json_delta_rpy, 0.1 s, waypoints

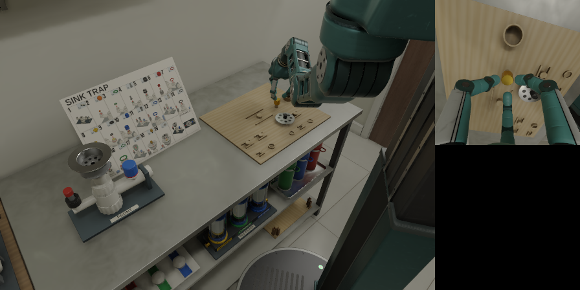R 233 -569 76, 0 1 -100, -63 78 1, 32, tips 0 -25 152, 21 12 152, -21 12 152. Base. Camera 171 529 783, 21 -70 -68, -96 -27 -2

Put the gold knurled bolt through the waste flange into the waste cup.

{"arm": {"position": {"x": -0.4, "y": 0.7, "z": -2.4}, "index": {"index_x": 0.6, "index_y": -0.3, "index_z": 0.1}, "middle": {"middle_x": -0.3, "middle_y": 0.1, "middle_z": 0.1}}}
